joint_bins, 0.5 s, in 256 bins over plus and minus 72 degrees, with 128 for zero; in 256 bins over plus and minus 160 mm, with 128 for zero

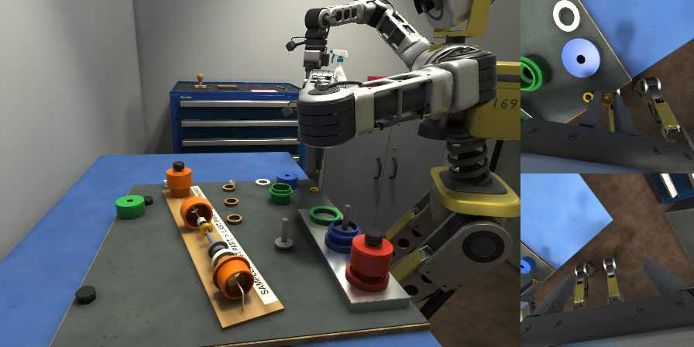R joints 137 38 -123 110 -56 79 -122, 391 -157 1045, 0 0 -100, 0 -100 0, 110. L joints 76 42 -81 128 81 -96 62, 324 123 887, 0 0 -100, -38 -92 0, 20. Torso joints 371. Base. Camera 218 941 1170, 28 -89 -35, -95 -30 3

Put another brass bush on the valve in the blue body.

128 128 128 128 128 128 128 255 137 169 147 146 154 120 107 34 128 128 128 128
